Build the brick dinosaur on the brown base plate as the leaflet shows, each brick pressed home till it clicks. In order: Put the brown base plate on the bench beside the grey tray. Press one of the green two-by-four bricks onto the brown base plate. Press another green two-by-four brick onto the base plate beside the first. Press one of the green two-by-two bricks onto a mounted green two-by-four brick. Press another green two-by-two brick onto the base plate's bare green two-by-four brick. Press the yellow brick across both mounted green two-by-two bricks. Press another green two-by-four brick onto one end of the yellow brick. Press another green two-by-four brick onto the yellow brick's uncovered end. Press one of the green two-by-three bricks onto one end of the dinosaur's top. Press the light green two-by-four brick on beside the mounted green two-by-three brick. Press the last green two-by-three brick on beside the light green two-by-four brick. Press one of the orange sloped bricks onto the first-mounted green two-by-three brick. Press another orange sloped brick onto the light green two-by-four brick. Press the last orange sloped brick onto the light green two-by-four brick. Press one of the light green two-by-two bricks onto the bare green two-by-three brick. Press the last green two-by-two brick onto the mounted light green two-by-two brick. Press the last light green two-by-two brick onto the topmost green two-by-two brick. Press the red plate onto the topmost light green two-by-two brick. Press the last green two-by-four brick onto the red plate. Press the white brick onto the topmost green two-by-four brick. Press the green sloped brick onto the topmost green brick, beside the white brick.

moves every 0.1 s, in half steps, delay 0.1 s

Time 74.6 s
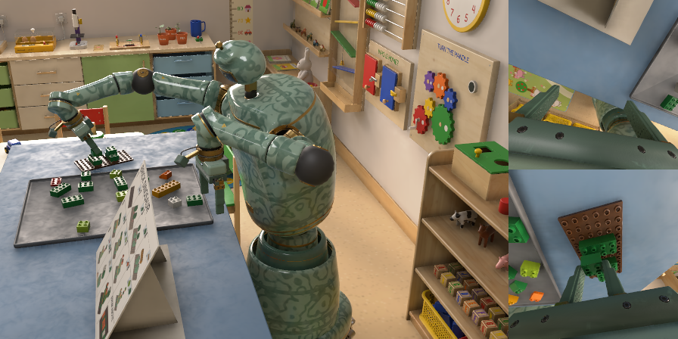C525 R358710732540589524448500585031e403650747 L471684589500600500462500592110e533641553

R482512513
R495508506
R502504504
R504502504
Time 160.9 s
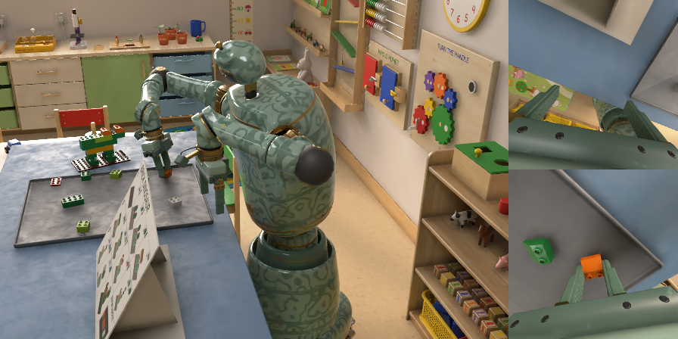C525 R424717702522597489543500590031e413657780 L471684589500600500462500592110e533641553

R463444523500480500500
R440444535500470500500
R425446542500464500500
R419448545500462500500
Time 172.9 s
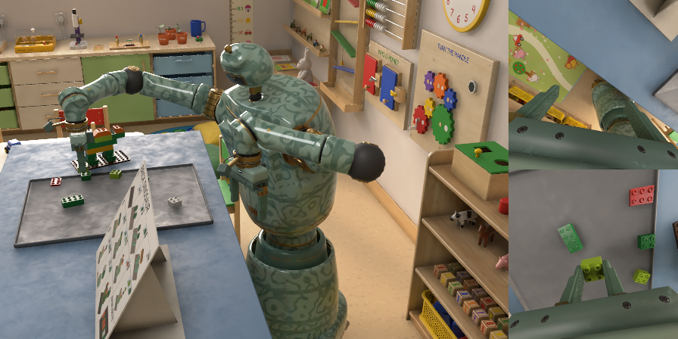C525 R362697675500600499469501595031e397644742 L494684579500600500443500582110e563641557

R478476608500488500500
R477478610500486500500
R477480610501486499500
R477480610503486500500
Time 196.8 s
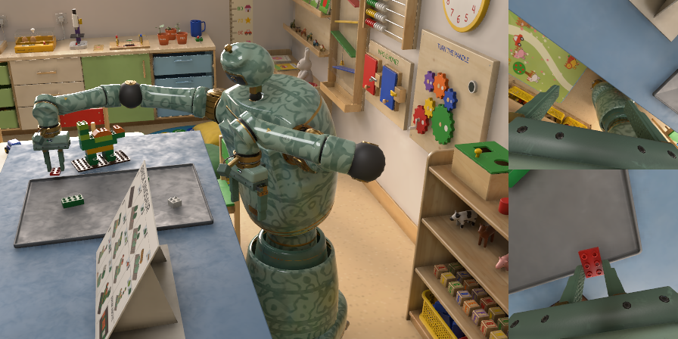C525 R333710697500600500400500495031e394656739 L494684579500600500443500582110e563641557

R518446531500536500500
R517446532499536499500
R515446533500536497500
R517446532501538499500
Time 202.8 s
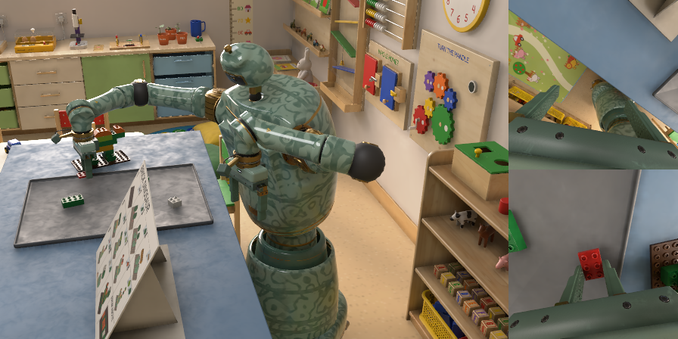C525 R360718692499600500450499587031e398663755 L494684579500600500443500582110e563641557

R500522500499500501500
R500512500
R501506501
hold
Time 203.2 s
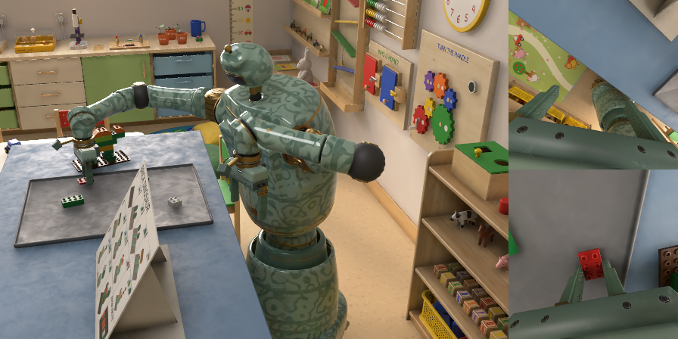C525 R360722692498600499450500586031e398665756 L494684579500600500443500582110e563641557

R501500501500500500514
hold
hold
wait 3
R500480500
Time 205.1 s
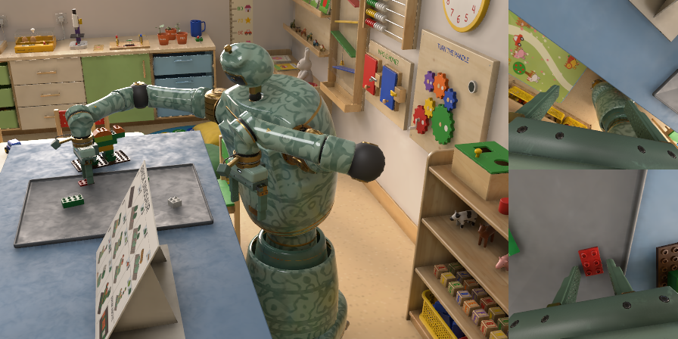C525 R360721693500600500451500587045e397665755 L494684579500600500443500582110e563641557

hold
R501498501500500500460
R501498501500500500460
R501498501500500500460
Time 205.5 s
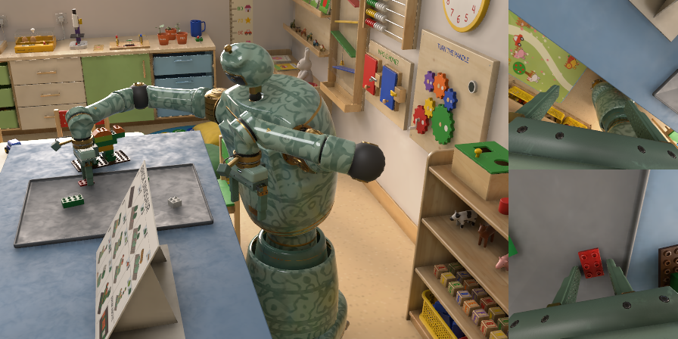C525 R360721693500600500451500587031e397665755 L494684579500600500443500582110e563641557

R501498501500500500490
R501494501500500500490
R501474501500500500490
R500450506
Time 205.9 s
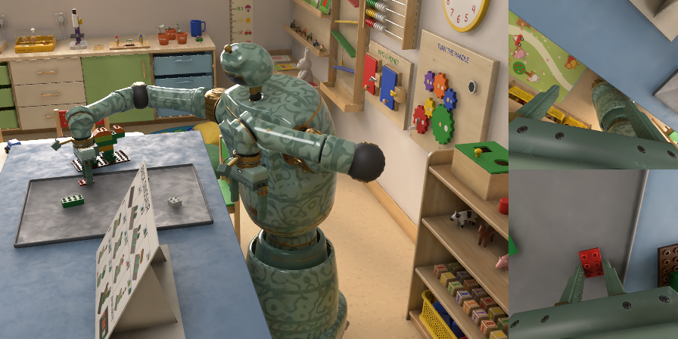C525 R360719693501600500451500587031e397664755 L494684579500600500443500582110e563641557

R495426523
R490412543
R488406554
R486406558500498500500
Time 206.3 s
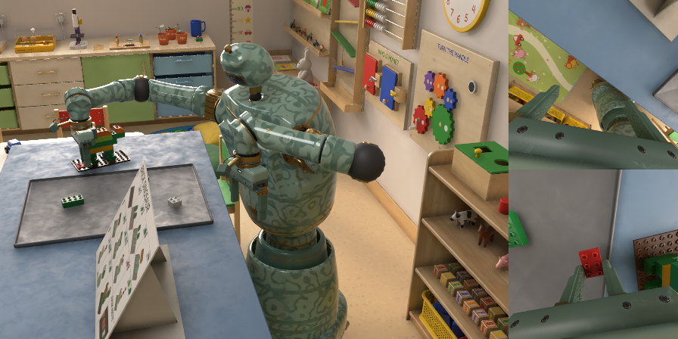C525 R358702700500600500451500587031e399657759 L494684579500600500443500582110e563641557

R485408560
R485410560
R487416561500500500500
R485428563
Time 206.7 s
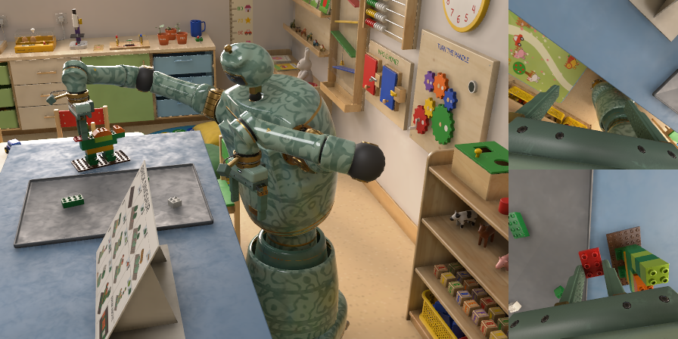C525 R354684712500600500450500587031e403649763 L494684579500600500443500582110e563641557

R484458570500498500500
R480486574
R483504569
R488508551
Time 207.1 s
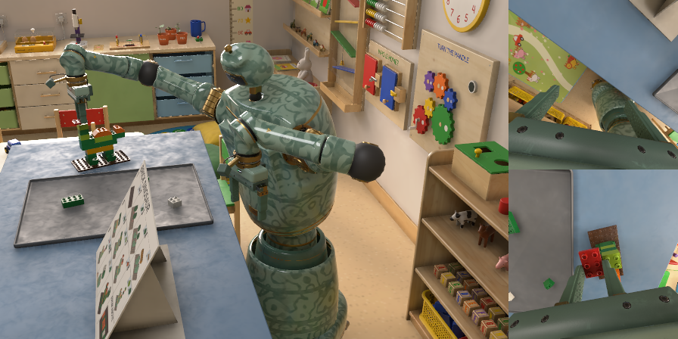C525 R351679727500600499449501586031e406648768 L494684580500600500443500582110e563641557

R492506529
hold
hold
hold
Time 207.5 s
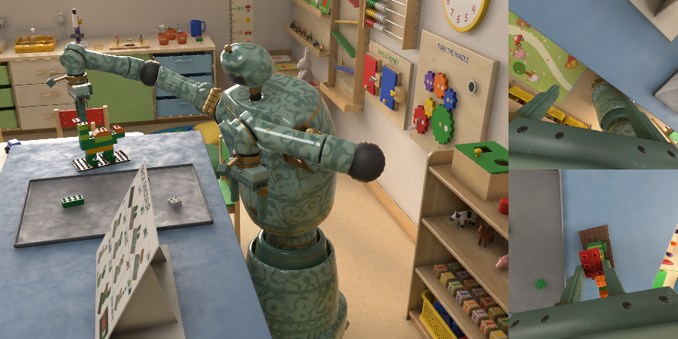C525 R349680731500600500449500586031e407648769 L494684579500600500443500582110e563641557

R496502504501500501500
R493504507
R495506506503500500500
R499506504
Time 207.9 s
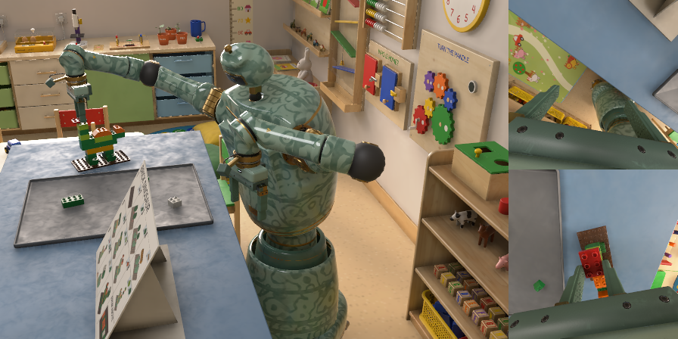C525 R348681732500600501449499586031e406648769 L494684579500600500443500582110e563641557

R503504503
R504502501
R503502500
R501502499
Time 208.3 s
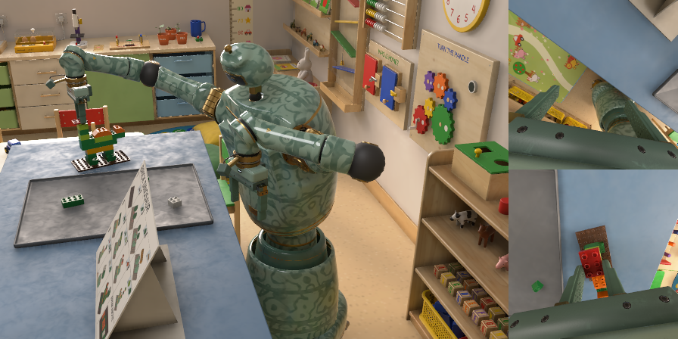C525 R349681732500600502449498586031e407649769 L494684579500600500443500582110e563641557

R501508499
R500516500
R499522501
R499522501
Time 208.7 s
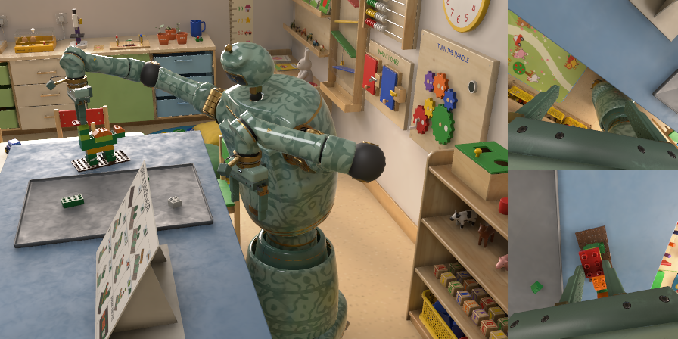C525 R349682732499600502449498586031e407649769 L495684579500600500443500582110e563641557

R500522503
R500520503
R500508503
R501498501
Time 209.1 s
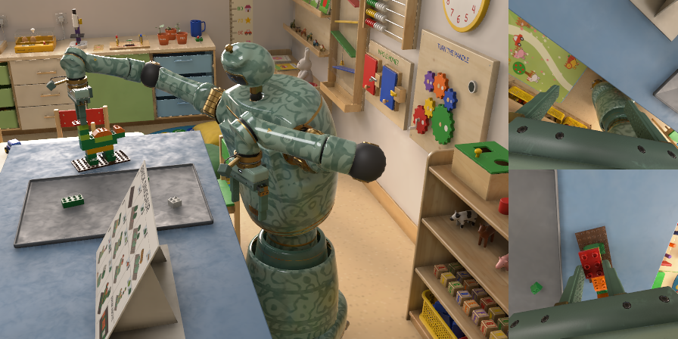C525 R349683732499600502449498586031e407650770 L495684579500600500443500582110e563641557

R500496500
hold
hold
hold
R501498501500500500514
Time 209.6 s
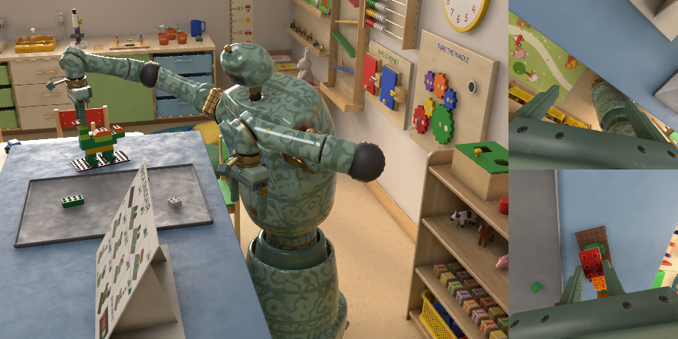C525 R349682732500600502449498586031e407649769 L494684579500600500443500582110e563641557

hold
hold
hold
R500496500
R503484497
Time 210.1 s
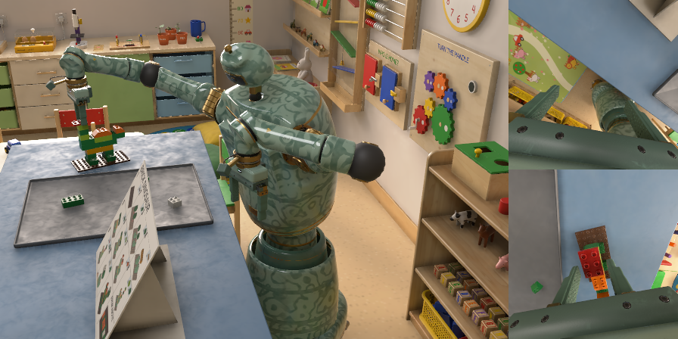C525 R349682732500600502449498586045e407649769 L494684579500600500443500582110e563641557

R504472490
R507470463
R509478435500502500500
R512496408
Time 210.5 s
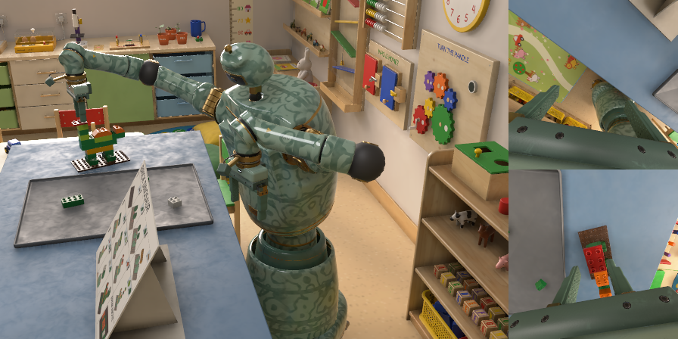C525 R350677726500600502449499586045e405646765 L494684580500600500443500582110e563641557

R515512396499504499500
R515534396
R515548399500504500500
R514556400
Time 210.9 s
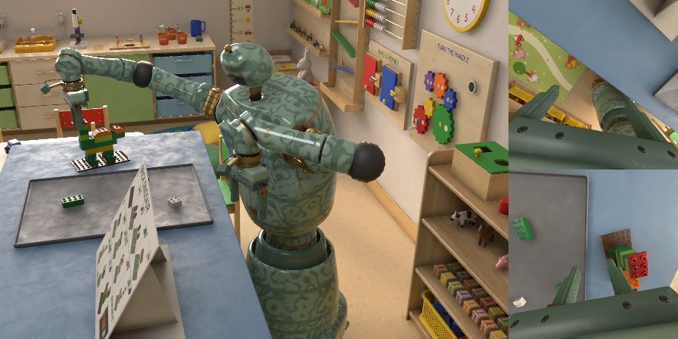C525 R352682705500600501451499587045e399648755 L494684579500600500443500582110e563641557

R514558400499504501500
R515560402
R514562403497504500500
R512564405
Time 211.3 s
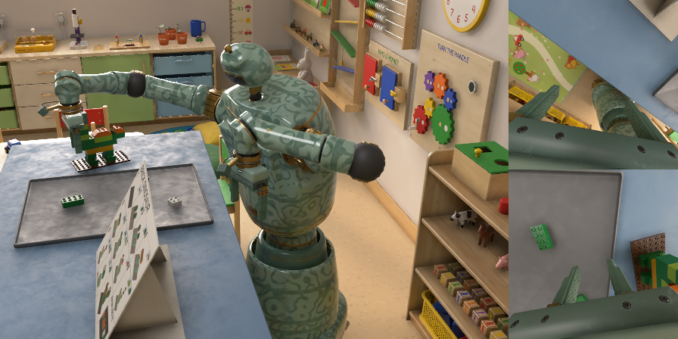C525 R355694685500600501453499588045e395654742 L494684579500600500443500582110e563641557

R512564405499504501500
R511560409
R510556419499504501500
R508546436
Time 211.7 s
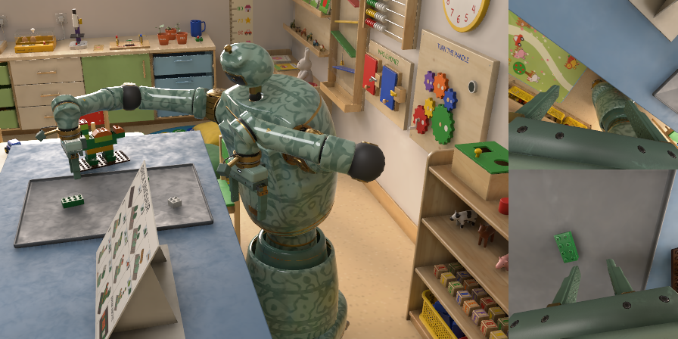C525 R358707665500600501455499590045e392660727 L494684579500600500443500582110e563641557

R505534453
R503516476
R503506491
hold
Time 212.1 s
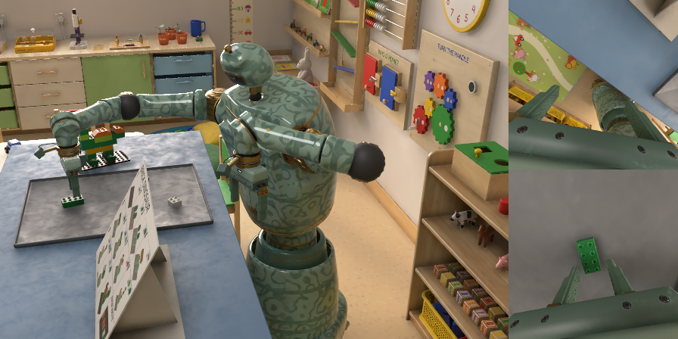C525 R359714657500600500457500590045e393663722 L494684579500600500443500582110e563641557

hold
R501514499
R503532497500498500500
R504536498
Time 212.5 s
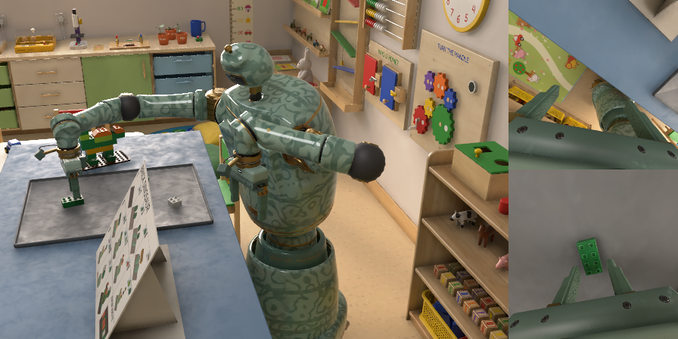C525 R359717657500600500456500590045e393665721 L494684579500600500443500582110e563641557

R503528500
R501514501
hold
hold
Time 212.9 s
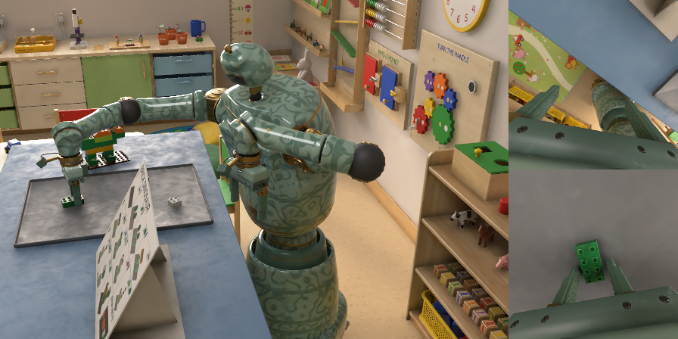C525 R360721656500600500456500590045e393667722 L494684579500600500443500582110e563641557

R500498500500500500460
R500498500500500500460
R501498501500500500469
R501498501
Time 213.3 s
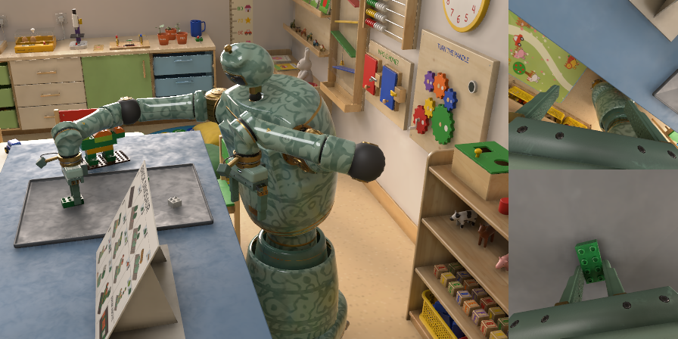C525 R360721657500600500456500590031e393667721 L494684579500600500443500582110e563641557

R501494501
R501474501
R500452508
R497436535500498500500
R492428564
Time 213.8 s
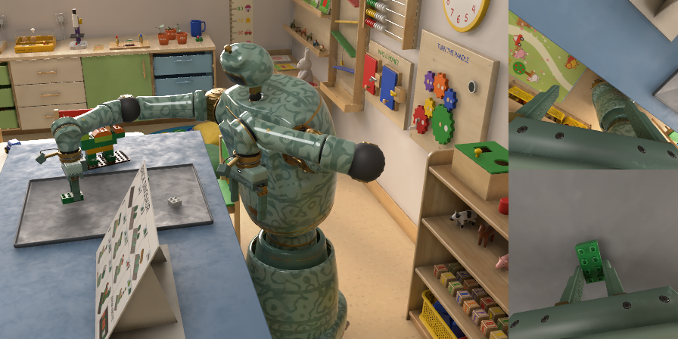C525 R360714658500600500456500590031e392662724 L494684579500600500443500582110e563641557

R490426584499498499500
R489430591
R488432592501496499500
R488434592
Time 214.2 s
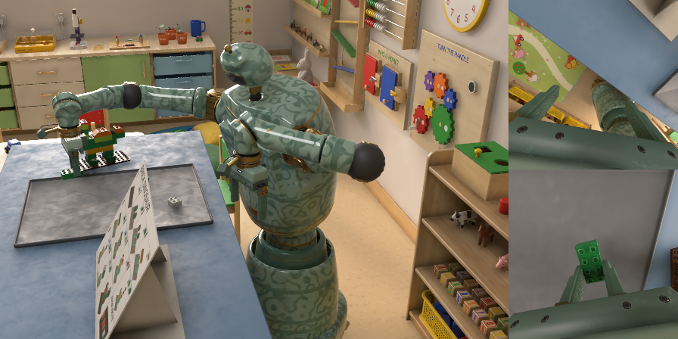C525 R357700675500600499454500589031e394655739 L494684579500600500443500582110e563641557

R489434594
R488436595500498500500
R486436597500496500500
R486438597
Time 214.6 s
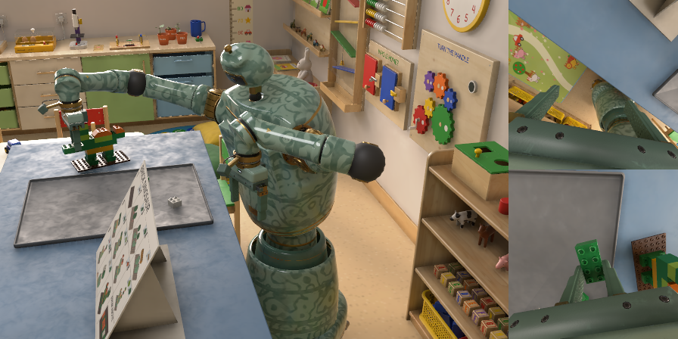C525 R354686694500600500452500588031e398648752 L494684579500600500443500582110e563641557

R486444600500498500500
R487456602500498500500
R486478600
R486498594501498499500
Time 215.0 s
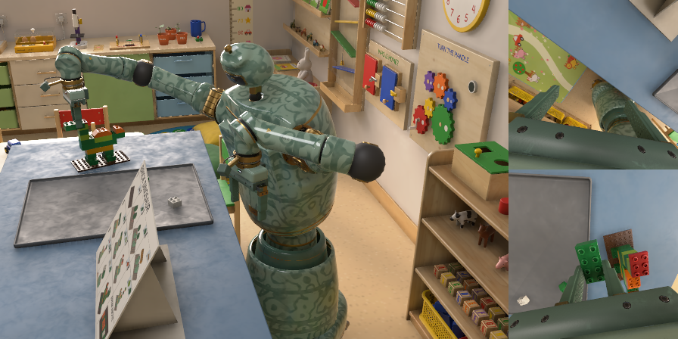C525 R351675715500600499451501587031e403644762 L494684579500600500443500582110e563641557

R490508578
R492508558501498501500
R495504531
hold
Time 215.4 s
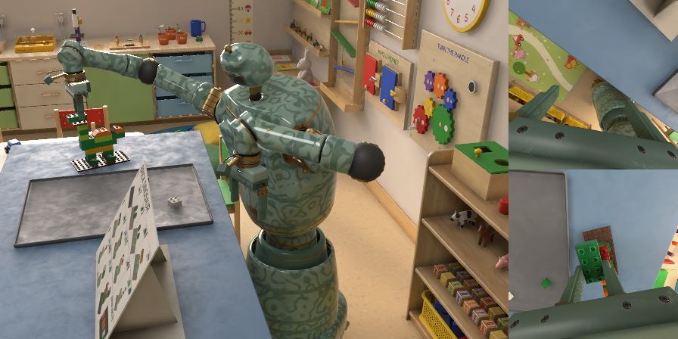C525 R349677730500600500450500586031e406646768 L494684579500600500443500582110e563641557

hold
hold
R495502506
R489506512500502497500
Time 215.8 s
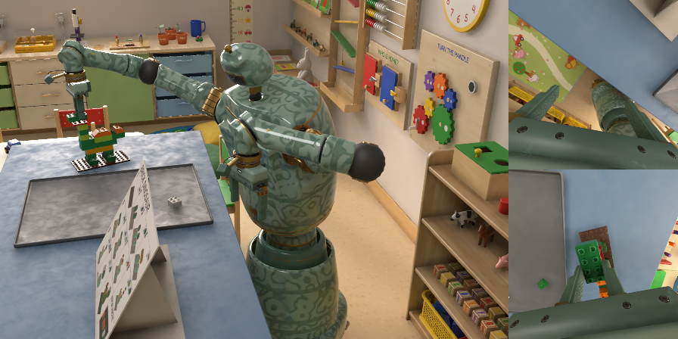C525 R349677730500600500450500586031e406646767 L494684579500600500443500582110e563641557

R492508509
R499506504500502500500
R503504503
R506502503
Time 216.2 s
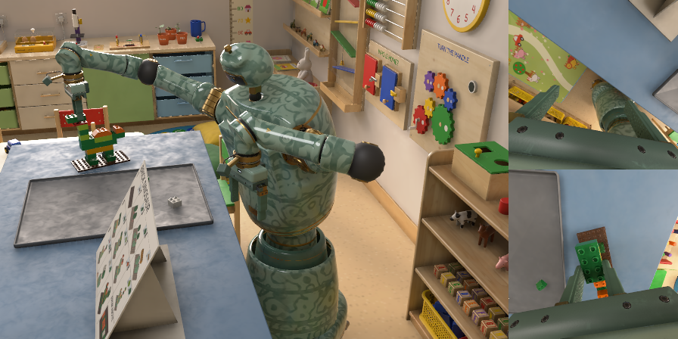C525 R347679732501600500451500587031e406647767 L494684579500600500443500582110e563641557

R503502500
R501504499
R500512500
R500522500
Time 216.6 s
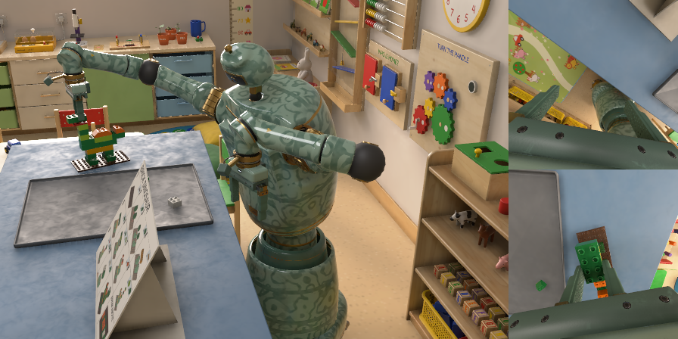C525 R348679732501600500451500587031e406647768 L494684579500600500443500582110e563641557

R499530501
R499536501
hold
R499532501
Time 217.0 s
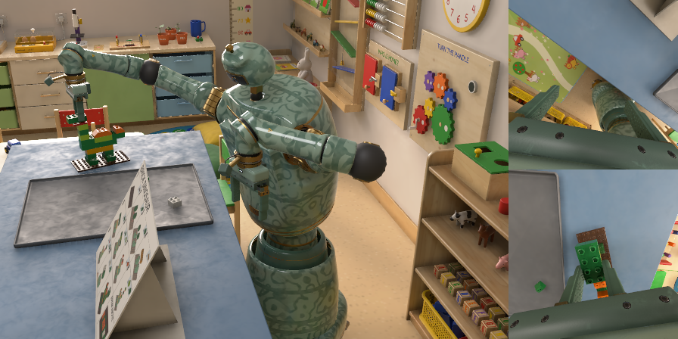C525 R348679732499600501451499587031e406647768 L495684579499600500443500582110e563641557

R499520501
R499508501
R499506501
hold
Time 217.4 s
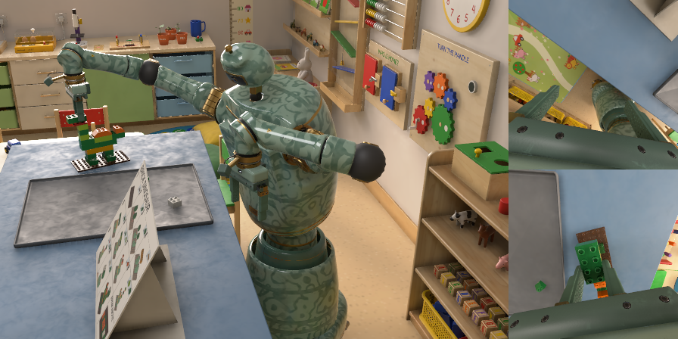C525 R347679732501600500451500587031e406647768 L494684579500600500443500582110e563641557

hold
hold
R500502500499498501500
R500500500
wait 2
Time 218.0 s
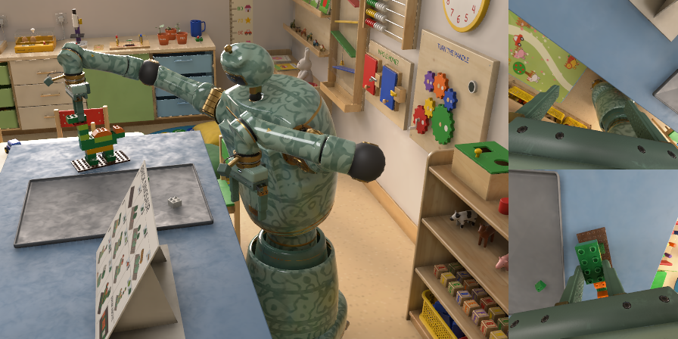C525 R347679731500600500450500587031e406647768 L494684579500600500443500582110e563641557

R503500503
R504502504
R503502500
R500504497
R499512499
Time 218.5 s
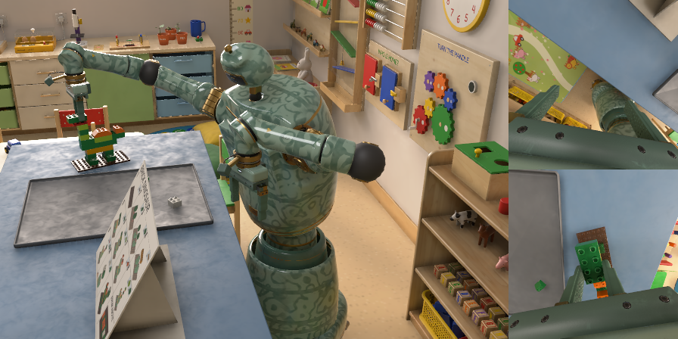C525 R348679732500600500450500587031e406647768 L494684579500600500443500582110e563641557

R499522501
R499530501
R499536501
R499538501
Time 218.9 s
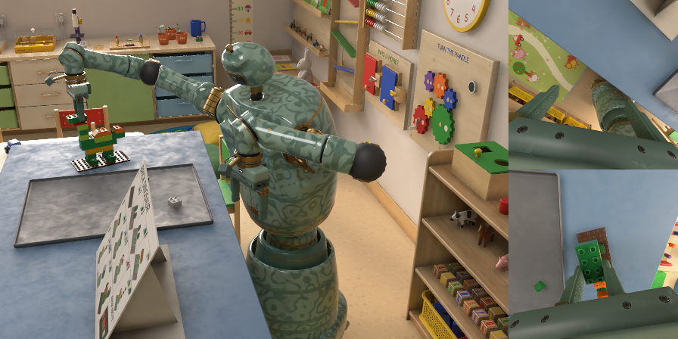C525 R348679731499600500450499587031e406648768 L495684579499600500443500582110e563641557

R497536503
R497524503
R497512503
R499510501
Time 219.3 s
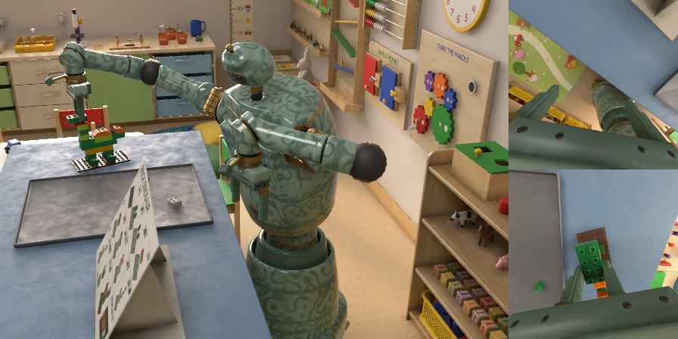C525 R348679732499600500450499587031e406648768 L495684579500600500443500582110e563641557

hold
hold
hold
R499504501
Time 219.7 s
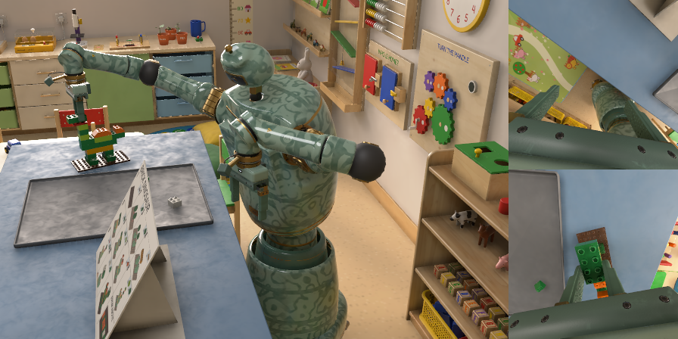C525 R348679732499600500450500587031e406647768 L495684579500600500443500582110e563641557

R497500500497502500500
R497498500
hold
R504500501
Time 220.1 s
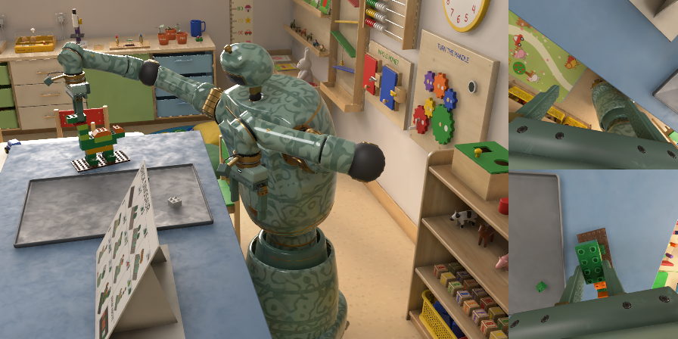C525 R347679732499600499451501587031e406648768 L494684579500600500443500582110e563641557

R506502503
R503502500
R500504497
R500512497
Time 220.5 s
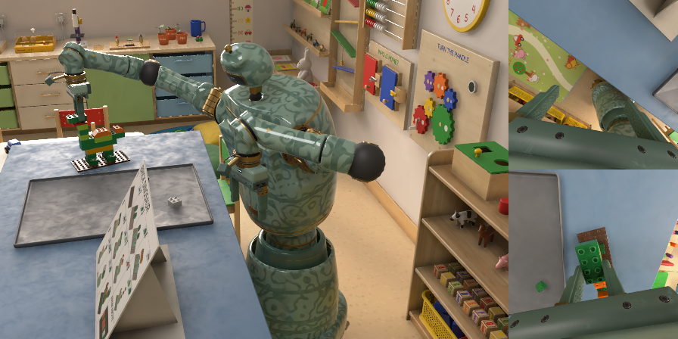C525 R348679732499600499451501587031e406648769 L494684580500600500443500582110e563641557

R499522501
R499530501
R499536501
R499538501500500497500
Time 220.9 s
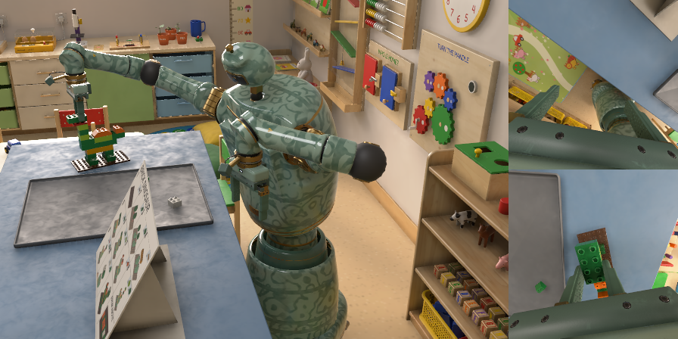C525 R348681731498600499451500587032e406649769 L495684579500600500443500582110e563641557

R499522501
R500506503
R500494503
R500490503
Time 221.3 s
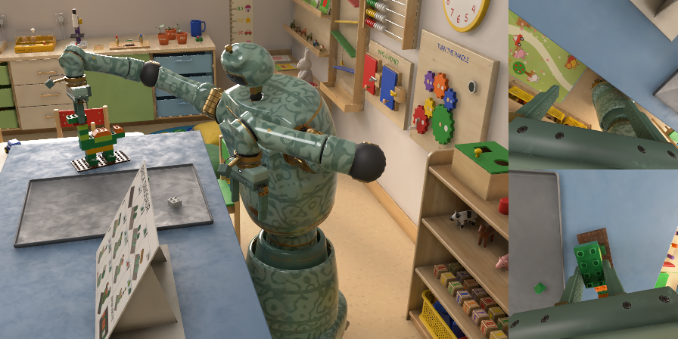C525 R347681732499600499450501587031e406649769 L494684579500600500443500582110e563641557

hold
hold
hold
hold
hold
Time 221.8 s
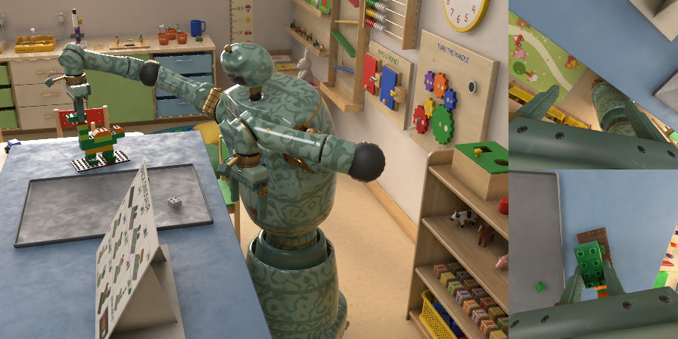C525 R347680732499600499450501587031e406648769 L494684579500600500443500582110e563641557

R500504500
R500508500
hold
R501502501500500500510
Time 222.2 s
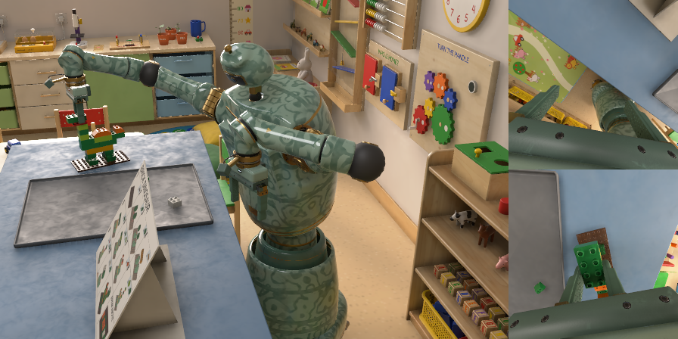C525 R347681732499600499450501587031e406649769 L494684579500600500443500582110e563641557

R501500501500500500508
hold
hold
R500498500
R501488499
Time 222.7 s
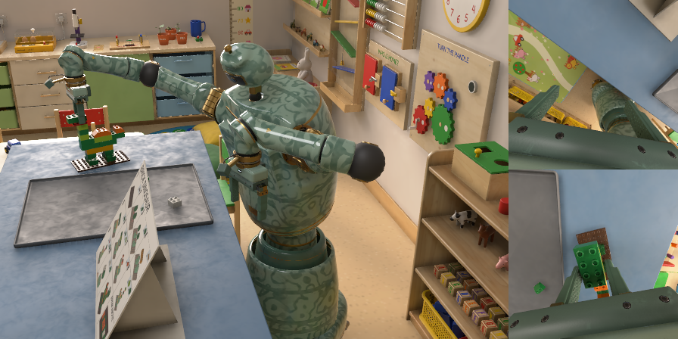C525 R347681732500600499450501587039e406649769 L494684579500600500443500582110e563641557

R503480500
R501484501
hold
R500498500
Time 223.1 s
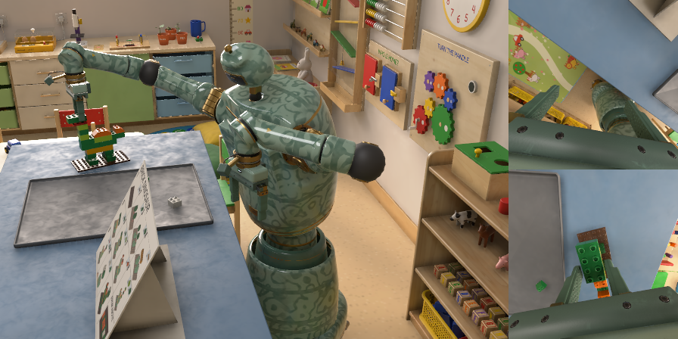C525 R347679732500600499450501587039e406647768 L494684579500600500443500582110e563641557

hold
R501498501500500500461
R501500501
hold
